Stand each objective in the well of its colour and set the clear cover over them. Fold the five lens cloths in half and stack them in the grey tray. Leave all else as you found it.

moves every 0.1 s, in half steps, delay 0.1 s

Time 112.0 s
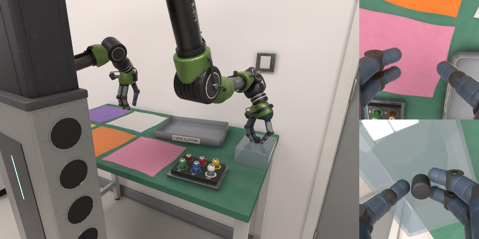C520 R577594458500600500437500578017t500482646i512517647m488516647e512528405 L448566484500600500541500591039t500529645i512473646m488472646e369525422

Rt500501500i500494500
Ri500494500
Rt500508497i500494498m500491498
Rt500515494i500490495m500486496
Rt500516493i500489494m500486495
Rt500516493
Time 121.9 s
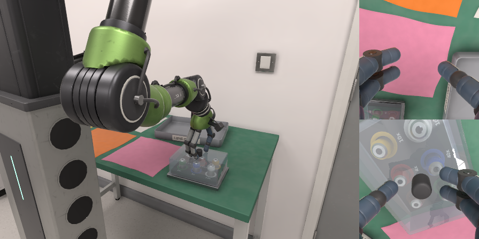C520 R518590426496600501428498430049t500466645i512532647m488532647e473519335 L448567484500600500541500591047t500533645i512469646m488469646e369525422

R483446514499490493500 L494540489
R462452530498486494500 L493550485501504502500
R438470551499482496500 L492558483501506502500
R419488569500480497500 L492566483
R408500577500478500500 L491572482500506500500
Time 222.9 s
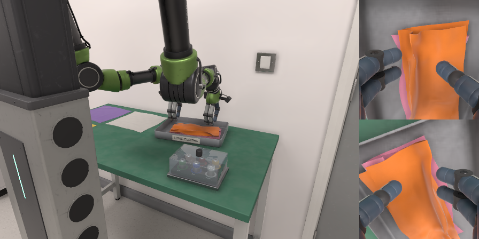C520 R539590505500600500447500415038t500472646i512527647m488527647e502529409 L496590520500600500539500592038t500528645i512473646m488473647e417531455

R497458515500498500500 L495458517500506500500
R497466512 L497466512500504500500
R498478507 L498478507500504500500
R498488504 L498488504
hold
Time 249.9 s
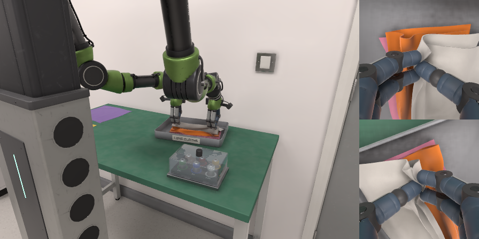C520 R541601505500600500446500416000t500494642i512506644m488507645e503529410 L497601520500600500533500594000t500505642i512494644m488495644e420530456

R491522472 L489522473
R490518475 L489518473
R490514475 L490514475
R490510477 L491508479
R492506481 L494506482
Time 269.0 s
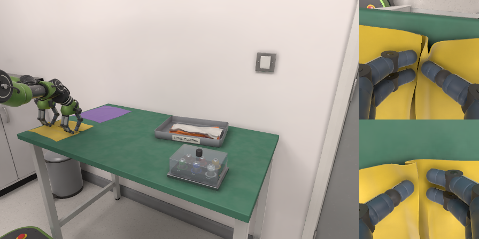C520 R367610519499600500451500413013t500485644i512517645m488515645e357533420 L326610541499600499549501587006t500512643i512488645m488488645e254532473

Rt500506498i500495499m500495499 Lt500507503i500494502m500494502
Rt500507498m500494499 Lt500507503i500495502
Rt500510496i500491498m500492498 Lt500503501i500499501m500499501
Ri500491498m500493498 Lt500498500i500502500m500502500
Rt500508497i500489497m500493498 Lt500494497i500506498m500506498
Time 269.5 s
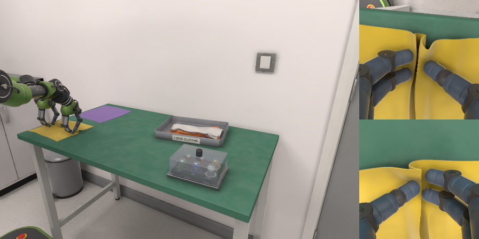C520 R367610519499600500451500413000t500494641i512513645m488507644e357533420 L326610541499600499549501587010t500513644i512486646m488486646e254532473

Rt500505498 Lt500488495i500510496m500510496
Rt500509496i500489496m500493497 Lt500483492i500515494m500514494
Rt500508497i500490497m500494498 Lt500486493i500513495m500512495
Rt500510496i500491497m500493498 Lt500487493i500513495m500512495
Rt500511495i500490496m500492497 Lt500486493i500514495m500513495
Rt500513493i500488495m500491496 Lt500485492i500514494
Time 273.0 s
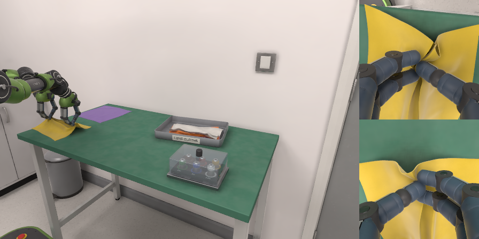C520 R367599519499600500451500413000t500498641i512507644m488502643e357533417 L327599541499600499549502587000t500505642i512493645m488494644e253532471

R499458498 L499462498
R499452498 L499456498502500499500
R499446498 L500452497
R499442498 L500446497
R499436498 L500442497
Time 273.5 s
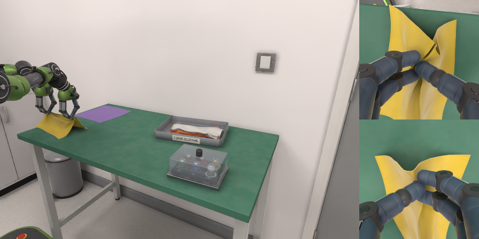C520 R367590519499600500451500413000t500499641i512507644m488502643e357533417 L327591541500600499549501587000t500505642i512493645m488494644e252532471

R500430500 L500436497
R504428505 L503434500
R514430515 L509432505500498500500
R525440526499502498500t500514492 L518434514
R540456538 L531446524502496499500
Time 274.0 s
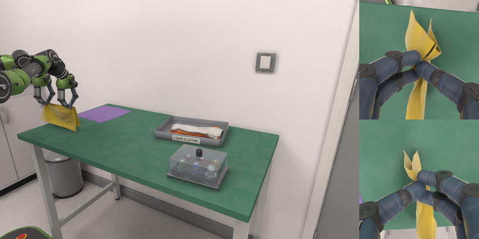C520 R368576520499600500451500413000t500499641i512506644m488502643e357533420 L328578541500600500549500587000t500505642i512493645m488494644e254532472

R549474546 L543462535502494499500
R555488551500502500500 L552480543500494500500
R558494554 L554488546500494500500
R558496554502504499500m500488494 L554494546500494500500
R556496552 L553496545500492500500
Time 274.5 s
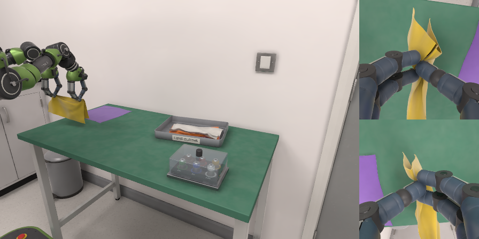C520 R379571531500600500450499413000t500499641i512506644m488503644e359532433 L337571550500600500545500589000t500505642i512493645m488494644e265533481

R555496551502504499500 L552496543
R553498548 L549496543500494500500
R551498546500502500500 L548496541503494500500
R549498546500502500500 L546498540502494499500
R545496544 L544498537502494499500
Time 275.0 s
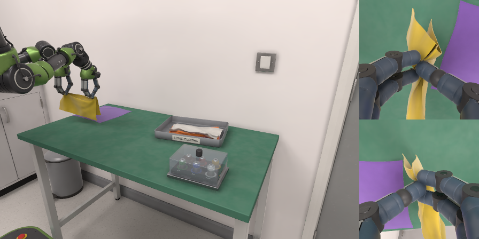C520 R390571541500600500448500415000t500499641i512506644m488502643e362530445 L348571559500600500541500591000t500505642i512493645m488494644e276532490

R543496542502502499500 L540498535500494500500
R542496538502502499500 L537496532
R538496536 L536496530500496500500
R536496533500502500500 L535496528502496499500
R533496532 L532498528502496499500
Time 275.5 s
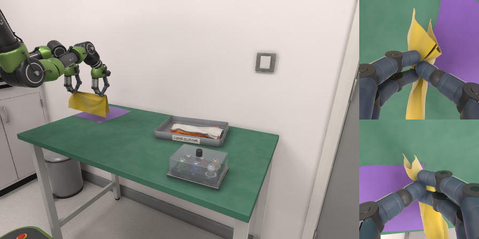C520 R399571550500600500447500415000t500499641i512506644m488502643e366527454 L357571567500600500537501593000t500505642i512493645m488494644e285529497

R531498529500502500500 L530498525502496499500
R529498528 L529496523500496500500
R527498525502502499500 L524496521500496500500
R524498521 L523496520
R522496518 L521498517502498499500
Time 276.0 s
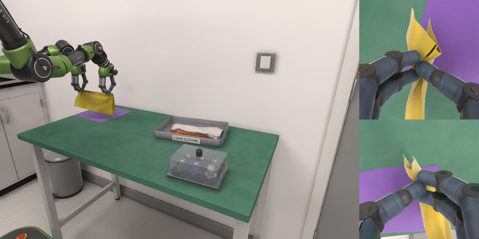C520 R406571557500600500446500416000t500499641i512506644m488502643e370524461 L363570572500600500535500594000t500505642i512493645m488494644e291526502

R519496518 L520498515502498499500
R518496516 L515498513
R515498513 L514496512500498500500
L508498507500498500500
hold
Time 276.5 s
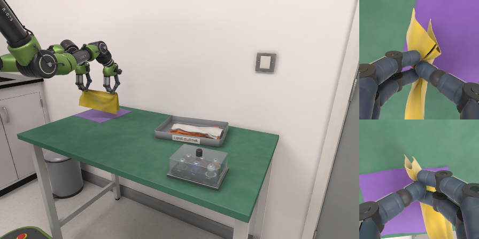C520 R410570561500600500446500416000t500499641i512506644m488502643e372522464 L367570576500600500533500594000t500505642i512493645m488494644e294524505

R500498500
L499498498
hold
R499498498500502500500
hold
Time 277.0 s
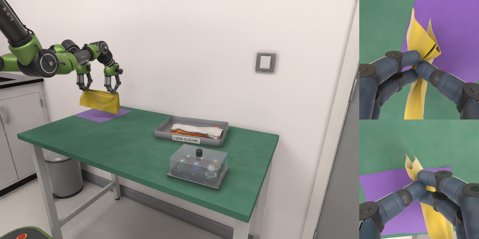C520 R411570561500600500446500416000t500499641i512506644m488502643e372521465 L367570576500600500533500594000t500505642i512493645m488494644e294524505

hold
hold
hold
hold
B500498500
B502494500
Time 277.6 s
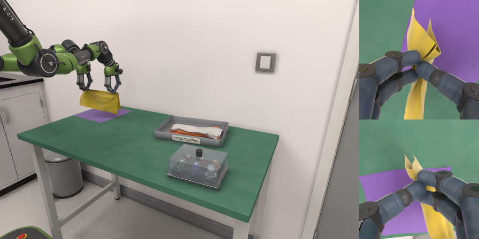C520 R411570561500600500445500417000t500499641i512506644m488502643e372521465 L367570576500600500533500594000t500505642i512493645m488494644e294524505

B504486500
B507478500
B509470500
B512463499
B513456499
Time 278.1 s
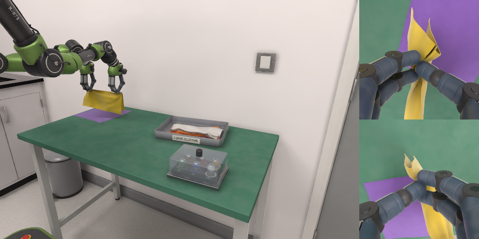C520 R420570558500600500445500417000t500499641i512506644m488502643e385521461 L377570573500600500533500594000t500505642i512493645m488494644e307524502

B515450500
B517444500
B518439499
B519436499
R502500496 B520433499
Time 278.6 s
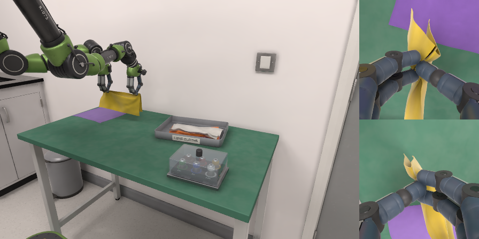C520 R449570550500600500445500417000t500499641i512506644m488502643e414521453 L405570565500600500533500594000t500505642i512493645m488494644e336524494

B522430500
B522428500
B522428499
B521428499
B521429499
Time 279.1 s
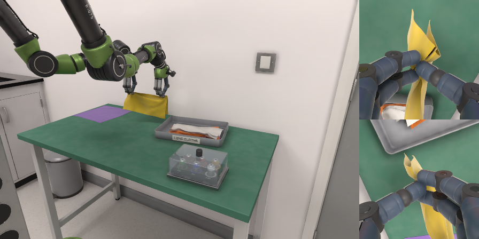C520 R486571540500600500445500417000t500499641i512506644m488502643e451521443 L443570555500600500533500594000t500505642i512493645m488494644e373524484

B521430499
B520433499
B519437500
B518442500
B516447499
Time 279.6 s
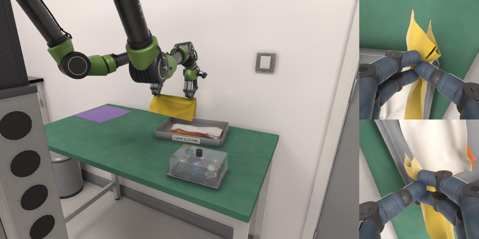C520 R521571530500600500444500417000t500499641i512506644m488502643e485521433 L478570545500600500534500594000t500505642i512493645m488494644e407524474

B514453499
B512459500
B511465500
B509472500
B506480500
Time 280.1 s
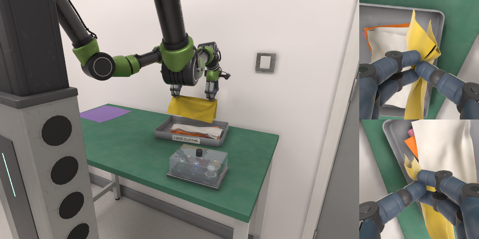C520 R544570523500600500444500417000t500499641i512506644m488502643e505521427 L500570539500600500534500594000t500505642i512493645m488494644e428524468

B503489500
hold
hold
hold
hold
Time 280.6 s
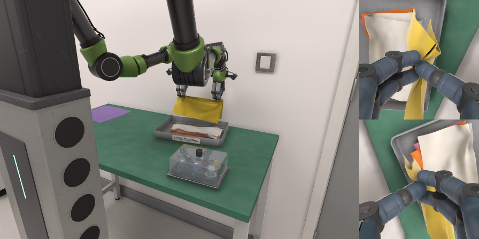C520 R547570523500600500444500417000t500499641i512506644m488502643e508521426 L504570538500600500534500594000t500505642i512493645m488494644e430524467

hold
hold
hold
hold
hold
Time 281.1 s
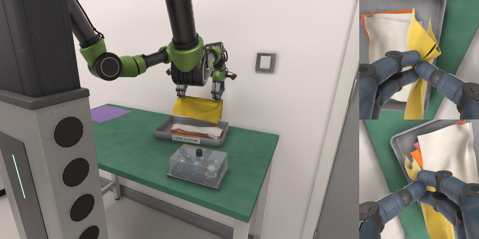C520 R548571523500600500444500417000t500499641i512506644m488502643e508521426 L504570538500600500534500594000t500505642i512493645m488494644e431524468

hold
hold
hold
hold
hold
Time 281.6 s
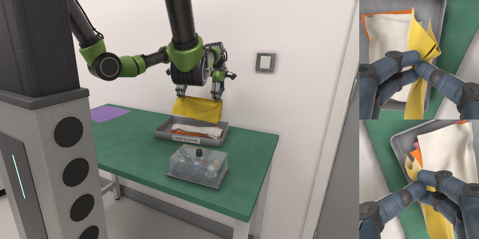C520 R547570523500600500444500417000t500499641i512506644m488502643e508521426 L504570538500600500534500594000t500505642i512493645m488494644e431524468

hold
hold
hold
R497506500 L497506500
R497514500 L496514498
R496524501 L494524499
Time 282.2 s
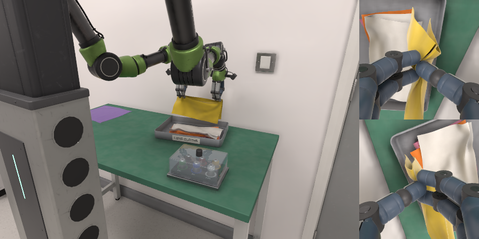C520 R547571523500600500444500417000t500499641i512506644m488502643e508521427 L504571538500600500534500594000t500505642i512493645m488494644e430524468

R493528501500498500500 L493528501
R492534499 L492534499500498500500
R489536496 L489536496
R490536490502498499500 L489536489
R489534483 L488534481
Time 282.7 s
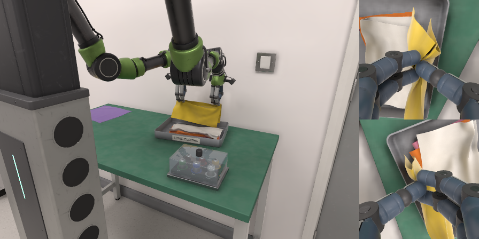C520 R546578523500600500445499417000t500499641i512506644m488502643e507522426 L503578538500600500533500594000t500505642i512493645m488494644e429525467

R490530477 L489532476
R489528473 L488530471
R489528470 L489528470
R489528470 L489528470
R489528470 L491528472
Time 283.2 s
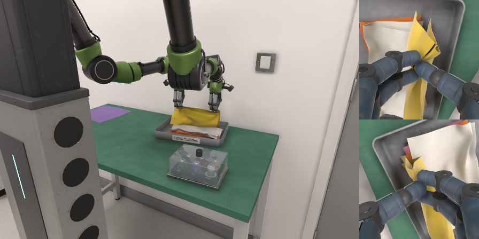C520 R544584518500600500446500416000t500499641i512506644m488502643e505525421 L501585533500600500533500594000t500505642i512493645m488494644e426527463

R489528470 L489528470
R489528470 L489528470
R489528470 L489528470
R491528472 L489528470
R491528472 L488530471
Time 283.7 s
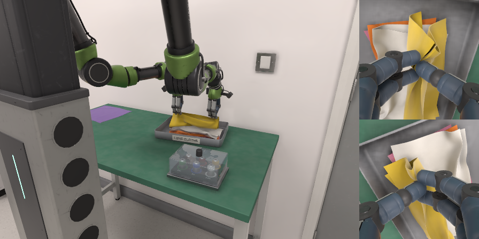C520 R542591512500600500446500416000t500499641i512506644m488502643e503527415 L499591527500600500533500594000t500505642i512493645m488494644e422529459

R491528472 L489528473
R491528472 L489528473
R489530473 L491530472
R489530473 L491530472
R488530471 L491530472
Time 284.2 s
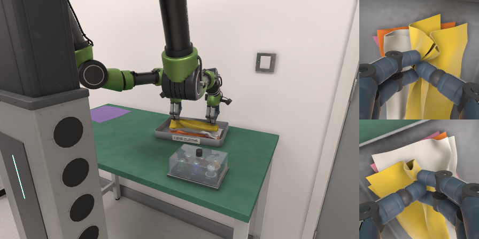C520 R540597507500600500445500416000t500499641i512506644m488502643e502529410 L497597522500600500533500594000t500505642i512493645m488494644e420530456

R491528472 L489528473
R491524472 L489524473
R491520472 L489520473
R490514475 L490516475
R491512476 L491512476
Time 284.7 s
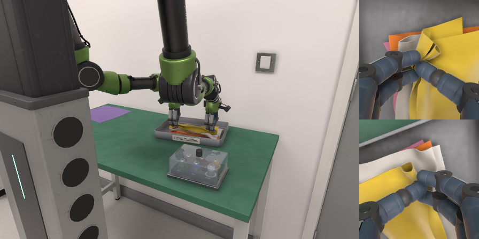C520 R538603501500600500446501416000t500499641i512506644m488502644e500530405 L495603516500600500533500594000t500505642i512493645m488494644e417531454

R491510479 L491508479
R494506482 L494506482
R495504487 L495504487
hold
hold
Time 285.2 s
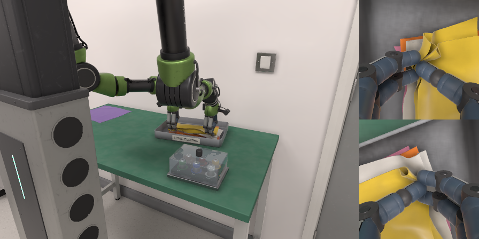C520 R537605497500600500446500416000t500499641i512506644m488503644e499531402 L494604512500600500533500594000t500505642i512493645m488494644e415531452

hold
L498500497
R498500501t500507496i500491496m500494497 L497502492t500490495i500509496m500508496
R498502501t500494502i500502500m500505501 L494504489t500502501i500499500m500498500
Rt500487505i500507502m500510503 L493504488t500510503i500492502m500492502
R497502500t500483505i500512503m500514503 L494502489t500515504i500488502m500488502
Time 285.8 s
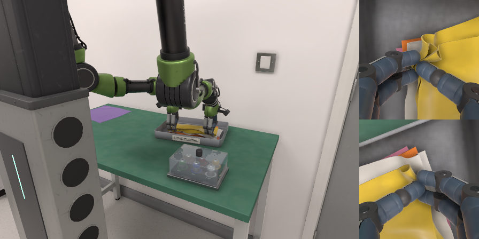C520 R537605498500600500446500416000t500494643i512508645m488507645e499531403 L493605511500600500533500594000t500508643i512491645m488491645e414532451

Rt500490503i500507502m500509502 L494502489t500512503i500492502m500492502
R497500500t500490501i500508501m500508501 L494500489t500508501i500493501m500493501
Rt500494500i500504500m500504500 L494500489i500496500m500496500
Rt500492500i500505500m500505500 L494498489t500503500i500496500m500496500
R498500501t500494500i500504500m500504500 L494500489t500503500i500496500m500496500
